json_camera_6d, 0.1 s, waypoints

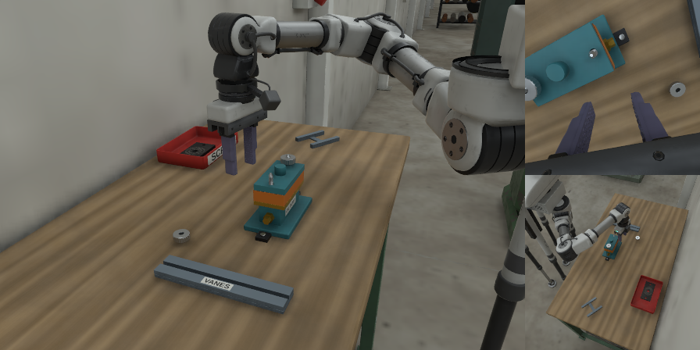R -39 -23 772, 3 90 43, -58 37 -73, 46. Base. Camera 1316, -2 -90 -43
{"arm": {"position": [-0.039, -0.023, 0.772], "rotation": [0.815, 0.230, -0.532, -0.579, 0.367, -0.729], "gripper": 0.046}, "base": [0.000, 0.000, 0.000]}

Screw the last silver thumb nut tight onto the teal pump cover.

{"arm": {"position": [-0.132, 0.043, 0.737], "rotation": [0.930, -0.175, 0.322, 0.366, 0.393, -0.844], "gripper": 0.046}, "base": [0.000, 0.000, 0.000]}
